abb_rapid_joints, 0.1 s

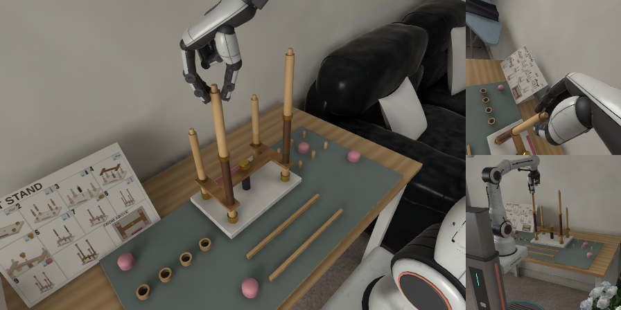R joints 8 -9 97 6 77 -73, 550 38 489, 2 -1 -100, 80 60 1, 17, tips 22 47 177, 35 85 178, 8 84 178, -14 60 80, -31 59 72. Torso joints 495. Base. Camera 84 351 781, 62 -45 -65, -65 -76 -9
MoveAbsJ [8.3,-8.7,97.4,6.2,76.7,-73.0], vmax, fine, tool0;
g_MoveTo 16.5;
Set_thumb [21.7,46.7,176.9];
Set_index [34.6,85.4,178.1];
Set_middle [8.1,83.6,178.0];
Set_ring [-14.0,60.4,79.7];
Set_little [-31.1,59.4,72.4];
Set_torso [495.5];
Set_base [0.0,0.0,0.0];

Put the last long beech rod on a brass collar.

MoveAbsJ [8.5,-8.2,95.2,5.2,79.1,-73.5], vmax, fine, tool0;
g_MoveTo 20.2;
Set_thumb [21.7,45.2,176.9];
Set_index [34.6,88.4,178.2];
Set_middle [8.1,86.7,178.0];
Set_ring [-14.1,60.0,79.9];
Set_little [-30.3,58.8,72.9];
Set_base [0.0,0.1,0.0];
